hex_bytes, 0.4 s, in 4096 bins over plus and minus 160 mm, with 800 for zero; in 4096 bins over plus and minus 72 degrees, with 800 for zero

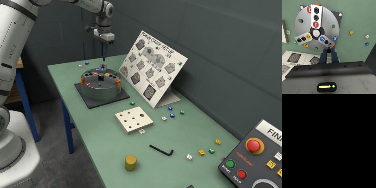R -146 425 929, 0 100 0, -73 1 69, 13. Base. Camera 1474, 7 58 81, 99 -12 0

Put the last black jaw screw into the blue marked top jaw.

7F18418C47FA8037B3FFF800800800
